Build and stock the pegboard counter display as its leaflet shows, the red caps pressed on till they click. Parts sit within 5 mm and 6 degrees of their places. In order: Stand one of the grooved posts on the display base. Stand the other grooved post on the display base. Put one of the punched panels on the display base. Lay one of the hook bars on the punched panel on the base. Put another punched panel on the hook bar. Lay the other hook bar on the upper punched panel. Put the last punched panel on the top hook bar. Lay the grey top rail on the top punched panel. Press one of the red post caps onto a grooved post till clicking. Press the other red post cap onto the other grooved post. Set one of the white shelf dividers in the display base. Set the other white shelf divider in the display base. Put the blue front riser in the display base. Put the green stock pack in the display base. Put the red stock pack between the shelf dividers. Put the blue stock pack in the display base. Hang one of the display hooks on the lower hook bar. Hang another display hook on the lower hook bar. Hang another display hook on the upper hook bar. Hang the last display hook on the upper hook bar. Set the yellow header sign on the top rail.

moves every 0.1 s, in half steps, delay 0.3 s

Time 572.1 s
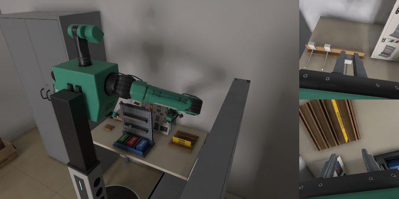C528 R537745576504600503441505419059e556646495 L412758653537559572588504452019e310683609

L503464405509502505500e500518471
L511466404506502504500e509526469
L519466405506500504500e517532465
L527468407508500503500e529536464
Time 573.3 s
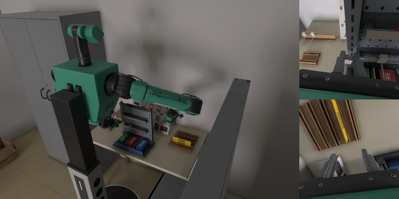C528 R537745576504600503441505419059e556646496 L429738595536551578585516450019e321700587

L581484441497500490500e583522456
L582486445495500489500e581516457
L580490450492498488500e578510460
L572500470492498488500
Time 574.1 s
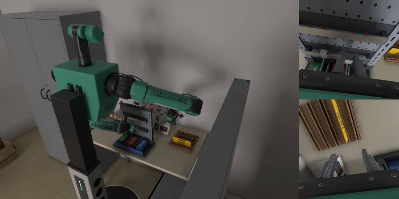C528 R537745576504600503441505419059e556646496 L465734573541550577588502452019e355710568

hold
hold
hold
hold
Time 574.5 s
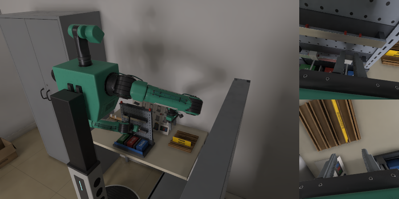C528 R537745577504600503441505419059e556646496 L469737576542550576588499452019e360710568

L496504506
L497508512498500501500
L497510512
L496512506
L498512501
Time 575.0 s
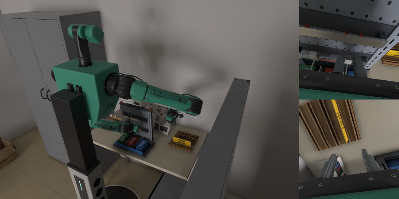C528 R537745576504600503441505419059e556646496 L469737576542550576588500452019e359710568

L498510501
L499504503
L501502506498500501500
L501502506494500505500e511498508
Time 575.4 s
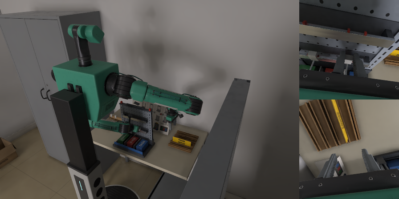C528 R537745577504600503441505419059e556646496 L469740578542551575588500452019e359710569

L500502504489500510500e514498506
L502502504487500511500
L502502504488500512500
L499504503496498515500
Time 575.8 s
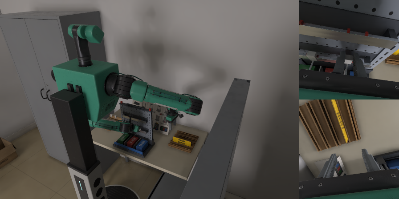C528 R537745576504600503441505419059e556646496 L470741579540555574588500452019e360710570

L498508501505498515500
L497510499510500515500
L497508499509500514500
L501504497504500509500
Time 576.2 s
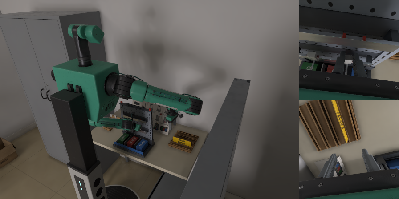C528 R537745576504600503441505419059e556646496 L470743579533563570588507452019e363710569

L503502496501500502500
L499502498494500487500
L496502500489500477500
L496504500488500479500e474502515
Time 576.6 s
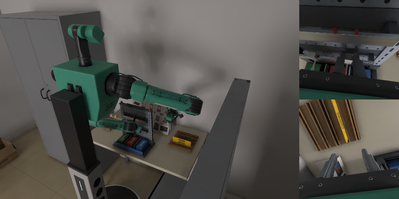C528 R537745576504600503441505419059e556646496 L471744579528562573587517453019e366710568

L496504500491502486500
L497502499497500493500
hold
L497502499500500500500
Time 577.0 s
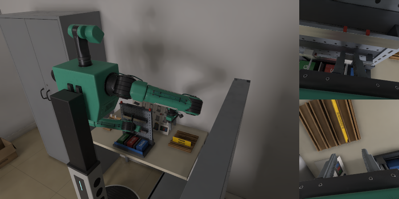C528 R537745576504600503441505419059e556646496 L471745579536563569588502452019e362710569

hold
L497498499500500500500
hold
hold
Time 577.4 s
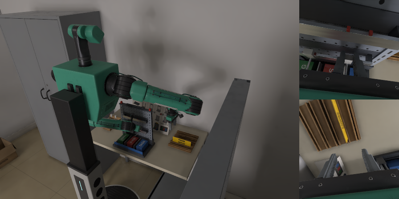C528 R537745576504600503441505419059e556646496 L471745579538562569588499452019e361710569

hold
L497498499500500500513
hold
hold
hold
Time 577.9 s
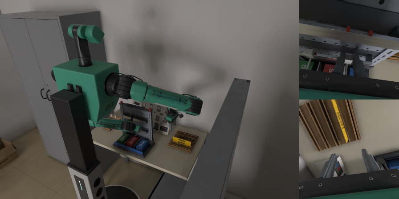C528 R537745576504600503441505419059e556646496 L471745579538562569588499452019e361710569

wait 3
L495488494
L489474487
L482458480
L473444475
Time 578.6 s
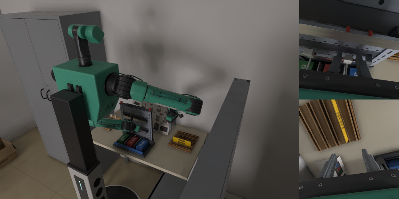C528 R537745576504600503441505419059e556646496 L471745579537563569588500452032e361710569

L453444480502502504500e473500504
L430454489501504506500e454500515
L411476505502504508500e433496521
L398496518505504511504e416492529
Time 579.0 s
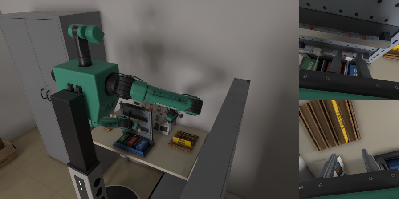C528 R537745576504600503441505419059e556646496 L466735575538563568588500452032e359711567

L395512531505504511500e408484535
L399520540503504512500e408478540
L405526548503504512500e412472542
L411528556503504512500e415466545
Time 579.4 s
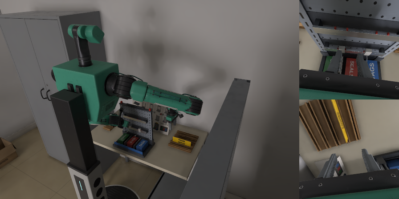C528 R537745577504600503441505419059e556646496 L447731577536564568586507449036e344710572

L421522567503502510500e424460550
L430518580502502508500e433456554
L446512590e445456555
L458506598500500504500e457456554
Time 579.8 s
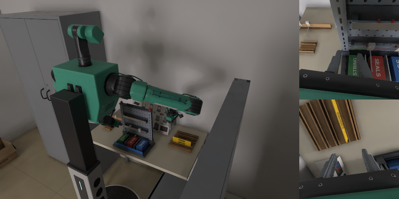C528 R537745576504600503441505419059e556646496 L427737588532565569583515446036e324704581

L469504601499498503500e467456551
L476506602497498499500e472458549
L476510602496496495500e472460544
L473514602495496494500e474460539
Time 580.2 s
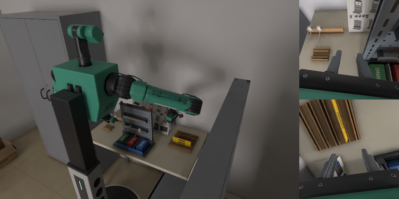C528 R537745577504600503441505419059e556646495 L416739608530566569582519446036e311694593

L472518600495496494500e476460534
L470520599495496494500e479464530
L466526596494496492500e482466527
L465530594494496492500
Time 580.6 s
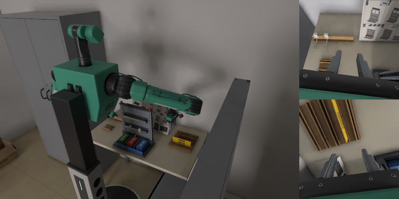C528 R537745577504600503441505419059e556646495 L412742628531567567584515447036e305685603

L466536592494494492500
L465540590494494492500
L470546581495496494500
L476548571496498495500
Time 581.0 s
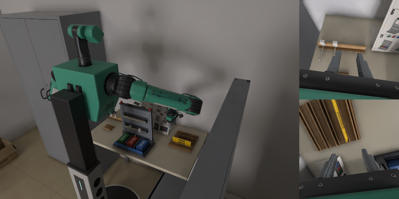C528 R537745577504600503441505419059e556646495 L404749653533569565586507450036e300677608

L487542551496498495500e521506512
L494534529e521508508
L499520512e515508504
hold
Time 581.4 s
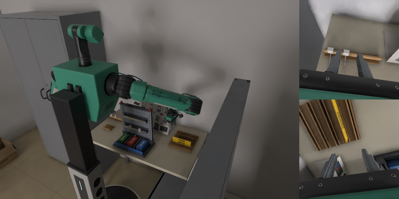C528 R537745577504600503441505419059e556646495 L399758669534570563588501452036e301676610

hold
hold
hold
hold
hold
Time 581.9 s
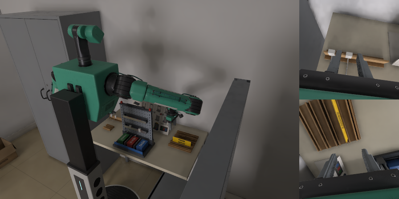C528 R537745576504600503441505419059e556646495 L399763673534570563588500452036e304677611

L501498497
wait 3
L504510505
L510522511497500499500
L511530514
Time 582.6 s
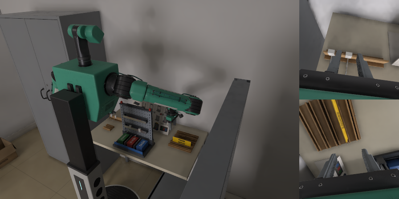C528 R537745577504600503441505419059e556646495 L399763673534570563588500452036e304677611

L510532515497500499500
L508530512
L504526509500500500493
L505522506
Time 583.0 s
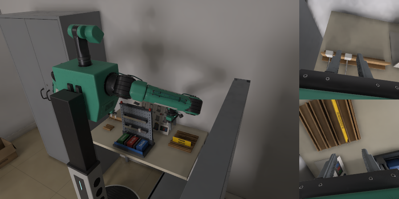C528 R537745577504600503441505419059e556646495 L401767675534570562588499452036e308680612

L503518505
hold
hold
hold
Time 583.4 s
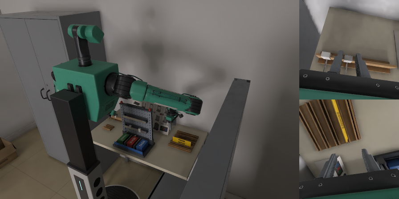C528 R537745577504600503441505419059e556646495 L403774678535571562588498452029e313683611

L497500499500500500471
L499500498
hold
hold
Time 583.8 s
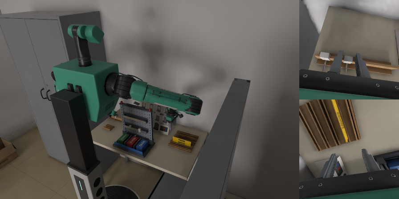C528 R537745577504600503441505419059e556646495 L403775678535571562588498452029e314684611

L497490499
L497476499
L499466498e490480516
L499464498
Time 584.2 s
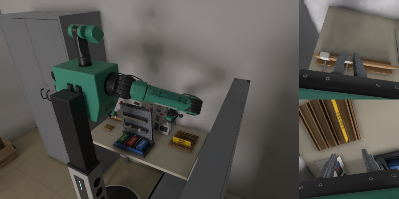C528 R537745577504600503441505419059e556646495 L403775678534571562588499452019e314684611

L499472498
L499488498
hold
hold
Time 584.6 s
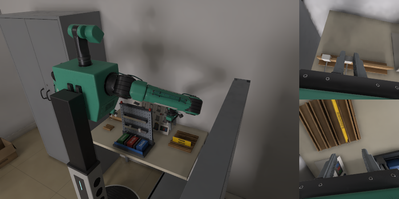C528 R537745577504600503441505419059e556646495 L403769678535571562588498452019e311680613

hold
L496488487
L494476469501500502500
L490464447502502504500
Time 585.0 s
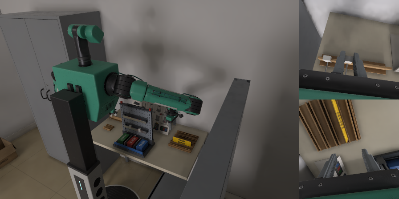C528 R537745577504600503441505419059e556646495 L403767678535571562588499452019e310680614

L487454426502502504500
L485450414504502505500e460484486
L490448409504504505500
L493448408504504505500
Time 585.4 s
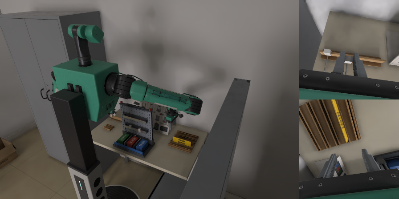C528 R537745577504600503441505419059e556646495 L401762670534571562588500452019e306678612

L494450405504502505500
L497450406504502505500
L502448406504504505500e487500486
L509450407504504505500e497506488
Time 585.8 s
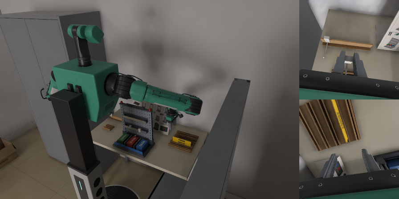C528 R537745576504600503441505419059e556646495 L399752653533571563586504450019e297675608

L516450408504504503500
L526450410504502503500
L535450412504502503500
L549452417504502500500e549554477
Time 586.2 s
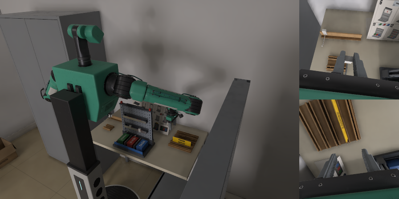C528 R537745577504600503441505419059e556646495 L400739630532570564585509448019e294675604

L557454424e562560477
L566456430504500498500e576564474
L573456436505500496500e585562470
L578456440503498492500e594558468
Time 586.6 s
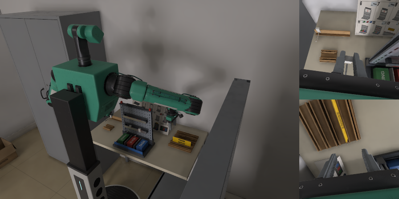C528 R537745576504600503441505419059e556646495 L409729611532568566584512447019e300684598

L581458443502498490500e599552466
L582458445502496490500e603546464
L580458449501496488500e602538462
L577464457498496487500e594530464
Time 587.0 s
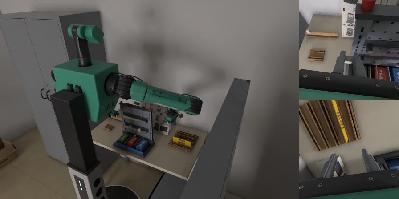C528 R537745577504600503441505419059e556646495 L426719597534566567585509448019e318697592

L567472468499496489500e582520472
L548488488500496491500e555510485
L530502503e528502498
L512504506
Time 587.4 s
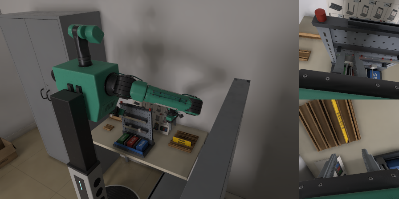C528 R537745576504600503441505419059e556646495 L444711587537563569587503451019e340706584

hold
hold
hold
hold
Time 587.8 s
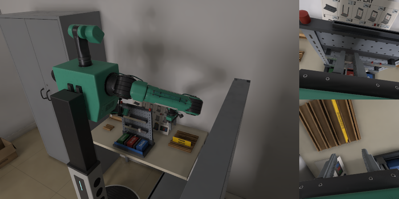C528 R537745577504600503441505419059e556646496 L450711587538562569588500452019e347708582

hold
hold
hold
L496500500
hold
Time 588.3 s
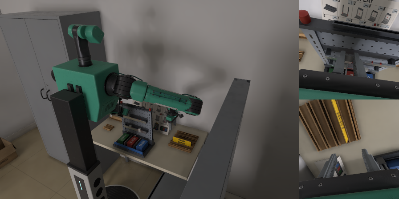C528 R537745576504600503441505419059e556646495 L450711587538562569588500452019e347708582

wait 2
L498500505501500497500
L501504511
L501510511501502497500
L498512505
